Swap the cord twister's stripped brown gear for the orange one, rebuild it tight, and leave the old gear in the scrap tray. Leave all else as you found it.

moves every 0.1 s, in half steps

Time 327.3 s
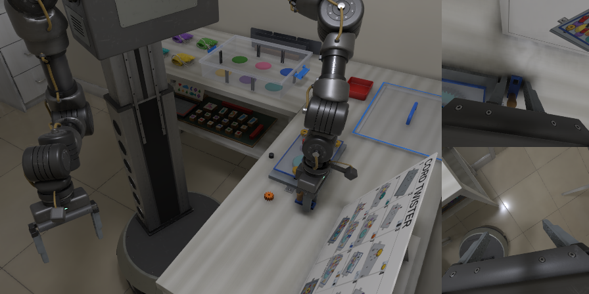C540 R409677375504597474419487442110e391649462 L551698420500600500445500417035e565587464

L501478503
L502450505498500499493
L512428527
L520422557
L532432585500502500500
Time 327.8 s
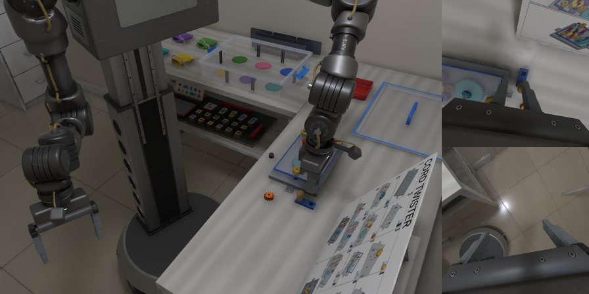C540 R409678375504597474419488442110e391649461 L554684427500600499445500417028e573578469

L537446598
L541462606502502501500
L541470610e555464592
L541480610502502501500
L541488610
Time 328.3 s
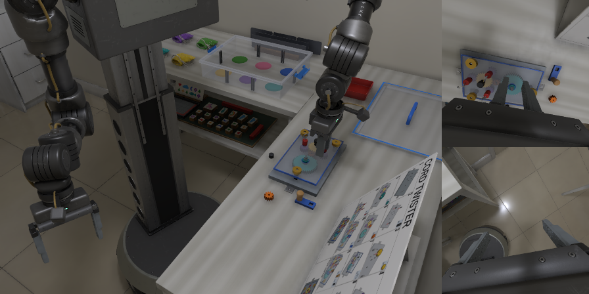C540 R409677375504597474419488442110e391649461 L565676452500600499443500418028e589569491

L536510597
L529536577
L517558545500502500500
L507566518
L501550503
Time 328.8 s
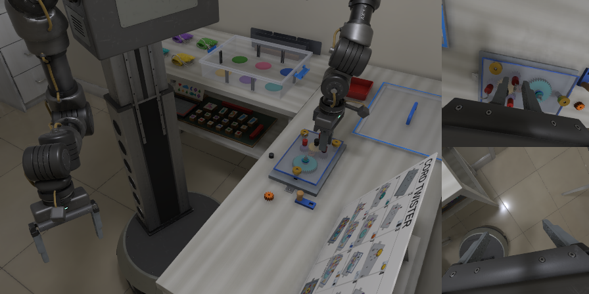C540 R409677375504597474419487442110e391649461 L570686466500600500442500418028e593574505

L498526499
L498508499
L500502500
hold
L501500498500500500472
